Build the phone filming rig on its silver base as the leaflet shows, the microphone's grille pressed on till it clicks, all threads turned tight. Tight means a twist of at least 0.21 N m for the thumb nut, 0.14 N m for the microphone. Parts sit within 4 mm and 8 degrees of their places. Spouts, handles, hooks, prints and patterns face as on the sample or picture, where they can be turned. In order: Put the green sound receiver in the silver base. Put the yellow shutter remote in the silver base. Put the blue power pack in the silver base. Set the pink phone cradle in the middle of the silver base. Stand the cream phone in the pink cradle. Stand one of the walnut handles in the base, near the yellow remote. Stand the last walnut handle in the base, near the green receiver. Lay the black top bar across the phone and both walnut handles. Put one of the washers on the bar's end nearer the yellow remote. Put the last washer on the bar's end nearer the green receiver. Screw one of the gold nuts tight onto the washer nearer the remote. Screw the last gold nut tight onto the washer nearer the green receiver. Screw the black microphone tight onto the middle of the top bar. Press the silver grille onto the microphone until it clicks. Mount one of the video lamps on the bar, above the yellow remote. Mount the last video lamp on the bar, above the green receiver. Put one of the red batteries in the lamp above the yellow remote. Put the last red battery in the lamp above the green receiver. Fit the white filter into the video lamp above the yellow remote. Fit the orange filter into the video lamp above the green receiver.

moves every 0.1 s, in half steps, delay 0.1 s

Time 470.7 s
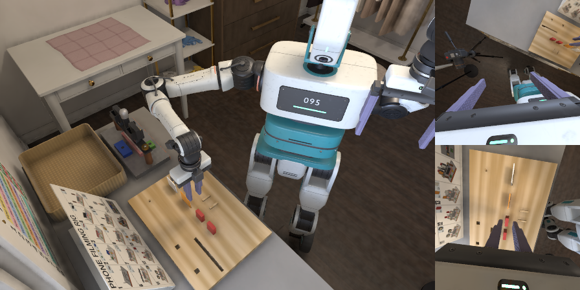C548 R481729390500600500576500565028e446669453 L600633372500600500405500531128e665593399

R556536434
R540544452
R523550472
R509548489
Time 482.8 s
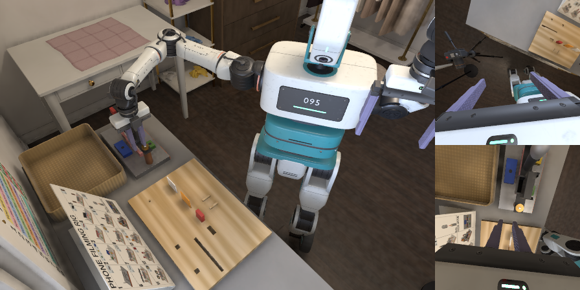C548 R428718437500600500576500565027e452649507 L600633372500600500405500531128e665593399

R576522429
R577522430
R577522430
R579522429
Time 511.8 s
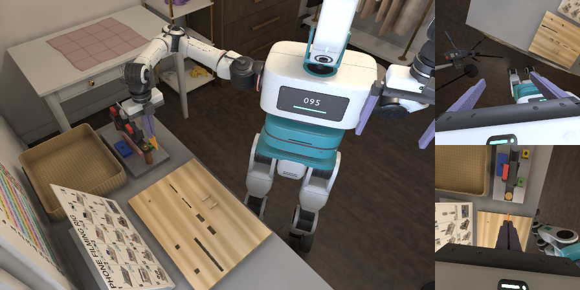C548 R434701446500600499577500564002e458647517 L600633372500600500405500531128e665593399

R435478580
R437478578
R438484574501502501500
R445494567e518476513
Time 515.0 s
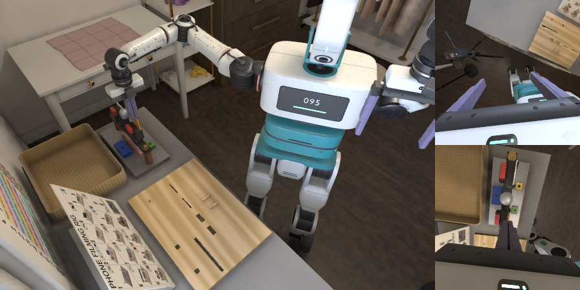C548 R416709470501600500577500564002e467643525 L600633372500600500405500531128e665593399

R501526501
R500530500
R500526500
R500516500
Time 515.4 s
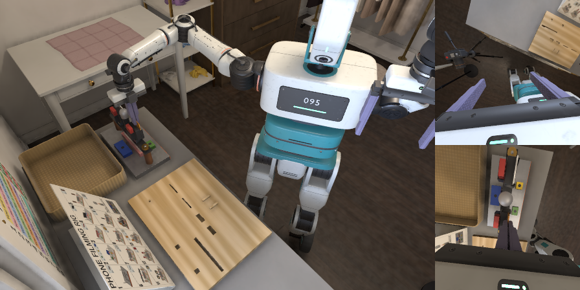C548 R416715470501600500577500564002e467643525 L600633372500600500405500531128e665593399

R500508500
hold
hold
R501500499500500500514
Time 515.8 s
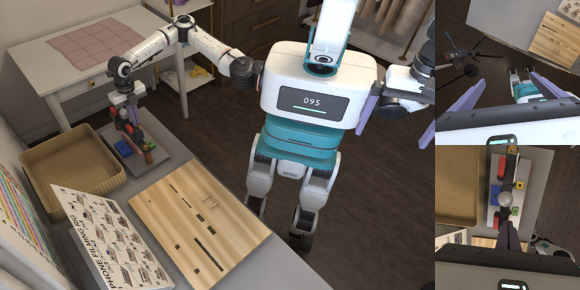C548 R416716470500600500577500564002e467643525 L600633372500600500405500531128e665593399

hold
R500500500
hold
hold
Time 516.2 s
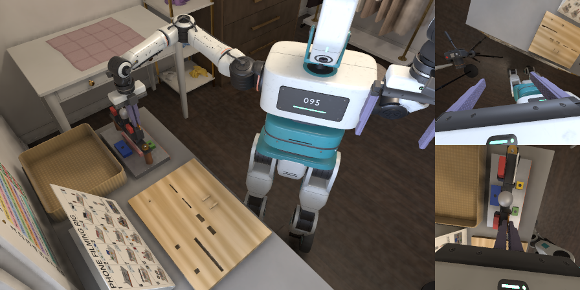C548 R416716470500600500577500564016e467643525 L600633372500600500405500531128e665593399

hold
R500498500
R500486500
R500470500
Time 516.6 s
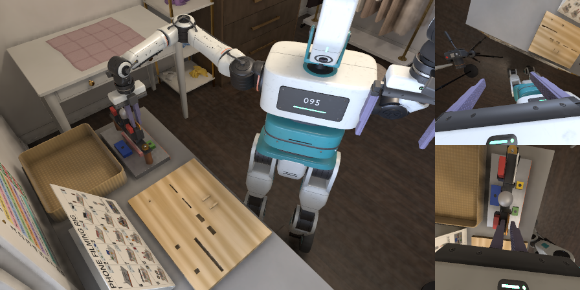C548 R416714470500600500577500564016e467643526 L600633372500600500405500531128e665593399

R500454503e501502501
R500444508
R501442533
R503446561
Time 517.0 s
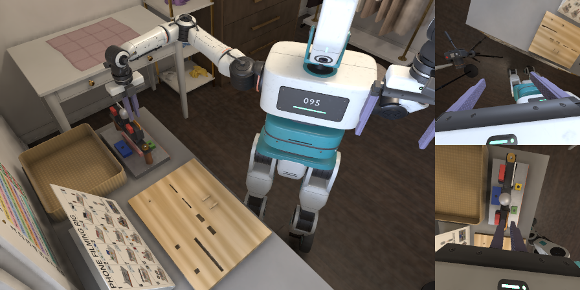C548 R416703473500600500577500564016e469642527 L600633372500600500405500531128e665593399

R506464581
R505482591e546500536
R505492591
R505496582
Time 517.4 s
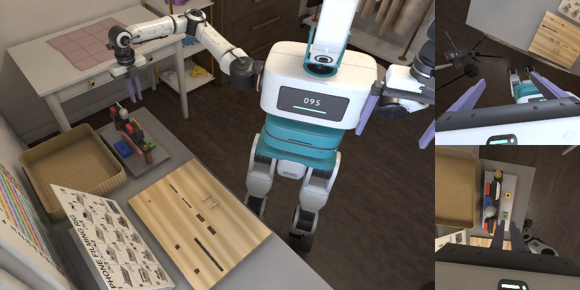C548 R417698492500600499577500564016e478641535 L600633372500600500405500531128e665593399

R503496561
R502496540
R501498518
hold
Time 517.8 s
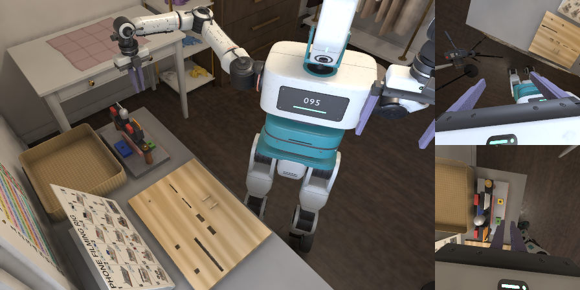C548 R418697502500600499577500564016e483641537 L600633372500600500405500531128e665593399

hold
R500502500500500500540
R500502500500500500540
R500500500500500500540
R499498499500500500540
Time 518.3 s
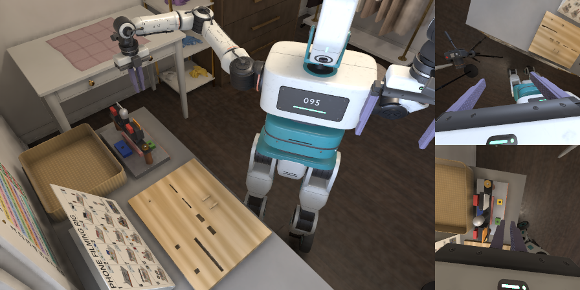C548 R418697502500600500577500564022e483641537 L600633372500600500405500531128e665593399

R499500499500500500540
R500500500500500500527
hold
hold
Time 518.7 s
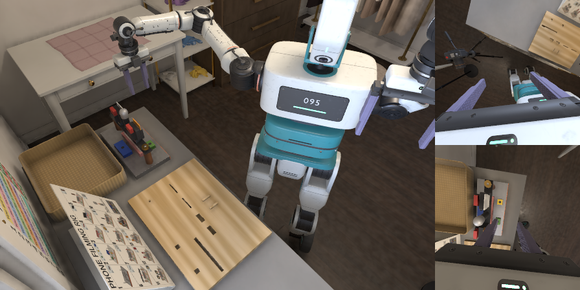C548 R418697502501600500577500564071e483641537 L600633372500600500405500531128e665593399

hold
hold
hold
hold
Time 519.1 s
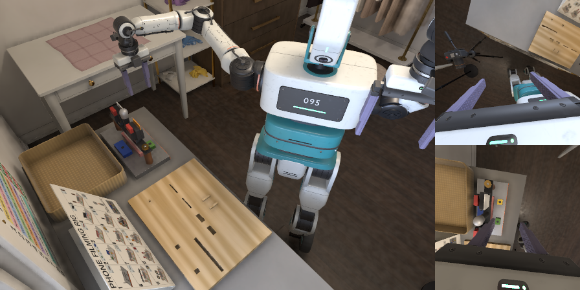C548 R418697502500600500577500564071e483641537 L600633372500600500405500531128e665593399

hold
hold
hold
hold
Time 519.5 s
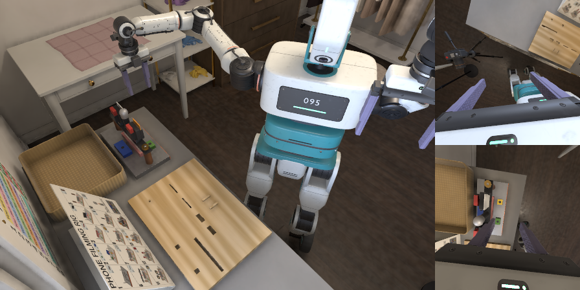C548 R418697502500600500577500564071e483641537 L600633372500600500405500531128e665593399

done
